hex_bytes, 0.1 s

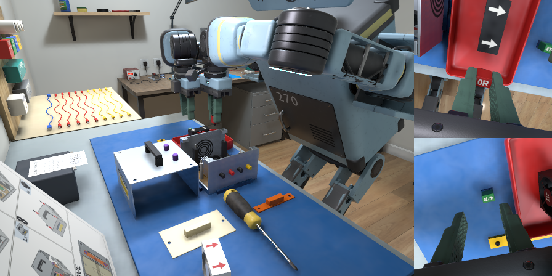R -65 274 822, 2 100 0, 47 -1 -88, 40. L 21 262 753, -1 100 -2, -47 1 88, 17. Base. Camera 365, 0 40 92, 100 1 0

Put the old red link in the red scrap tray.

800800800800800800A2E8037FE804800800800FFF800800800
